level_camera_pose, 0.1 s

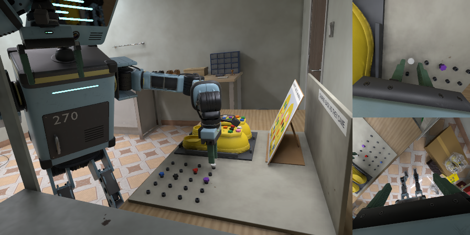R -316 32 608, 0 100 0, -78 0 -62, 110. L 97 383 764, 0 100 -1, -38 -1 -92, 32. Base. Camera 440, -3 28 96, 100 10 0
R421508402500600500422500438110 L524596441500600499462499408032 B500500500

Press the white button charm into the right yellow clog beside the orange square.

hold
